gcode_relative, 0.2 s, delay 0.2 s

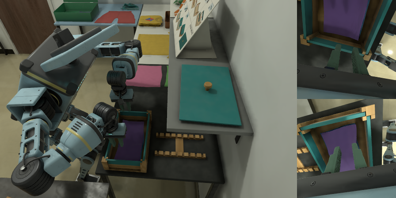R 427 -291 124, 11 0 -99, -99 -5 -11, 26. L 417 -72 123, 11 1 -99, -99 -5 -11, 25. Base. Camera 658 -785 910, -12 71 -70, 99 14 -3

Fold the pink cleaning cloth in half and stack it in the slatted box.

M100 (base) 0.0 27.7 0.0
